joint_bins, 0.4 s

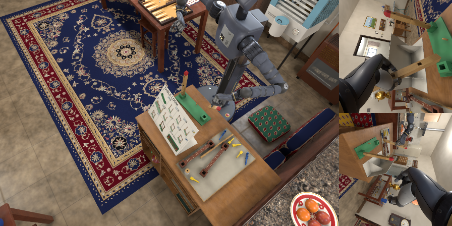R joints 104 88 -91 136 113 -37 -83, 438 -200 430, 79 21 -57, -26 97 0, 30, tips 15 16 124, 15 78 125, 6 43 74, -10 40 66, -21 39 60. L joints -44 43 43 135 74 -43 -60, 394 392 257, 61 23 -76, -58 78 -24, 8, tips 16 -30 124, 15 -61 125, 7 -45 63, -10 -43 56, -22 -42 51. Torso joints 776. Base. Camera 1030 949 1499, -23 -44 -87, -91 41 4

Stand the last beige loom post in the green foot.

128 128 128 128 128 128 128 82 128 128 128 128 128 128 128 128 128 128 128 128 128 128 128 113 116 111 136 143 160 43 0 127 129 129 128 129 128 128 128 128 128 128 128 128 128 128 128 128 128 128
